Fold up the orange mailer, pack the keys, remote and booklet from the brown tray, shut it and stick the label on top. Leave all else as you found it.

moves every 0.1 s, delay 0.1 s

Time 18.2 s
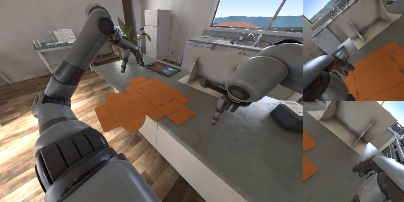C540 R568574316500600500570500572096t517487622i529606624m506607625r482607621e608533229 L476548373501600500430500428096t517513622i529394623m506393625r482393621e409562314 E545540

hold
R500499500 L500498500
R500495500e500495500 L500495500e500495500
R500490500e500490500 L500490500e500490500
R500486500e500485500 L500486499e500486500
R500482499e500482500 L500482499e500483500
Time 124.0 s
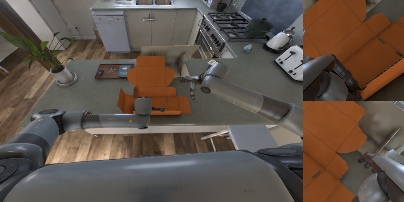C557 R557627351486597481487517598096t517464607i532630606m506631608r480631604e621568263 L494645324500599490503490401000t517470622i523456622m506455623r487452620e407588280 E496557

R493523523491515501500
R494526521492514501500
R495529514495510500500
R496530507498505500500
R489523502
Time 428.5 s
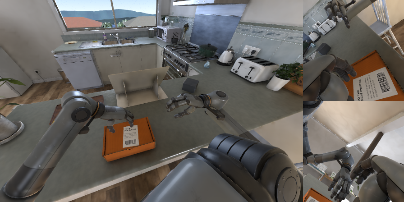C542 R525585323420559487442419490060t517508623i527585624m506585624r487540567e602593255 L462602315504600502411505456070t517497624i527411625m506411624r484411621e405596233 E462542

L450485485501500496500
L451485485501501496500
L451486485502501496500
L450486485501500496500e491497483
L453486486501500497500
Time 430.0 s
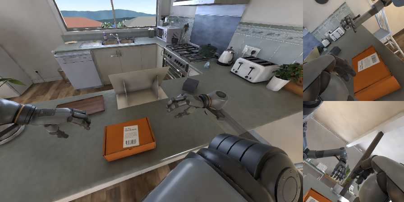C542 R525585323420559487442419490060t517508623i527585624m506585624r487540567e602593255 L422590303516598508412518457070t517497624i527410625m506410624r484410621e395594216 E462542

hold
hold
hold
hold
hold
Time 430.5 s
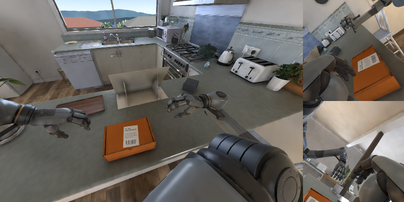C542 R525585323420559487442419490060t517508623i527585624m506585624r487540567e602593255 L422590302516598508412518457070t517497624i527410625m506410624r484410621e395594216 E462542

hold
hold
hold
hold
hold
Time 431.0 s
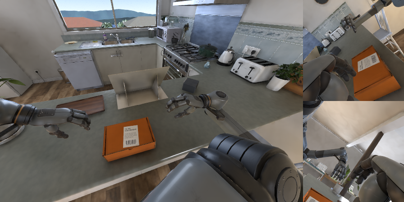C542 R525585323420559487442419490060t517508623i527585624m506585624r487540567e602593255 L422590302516598508412518457070t517497624i527410625m506410624r484410621e395594216 E462542

done
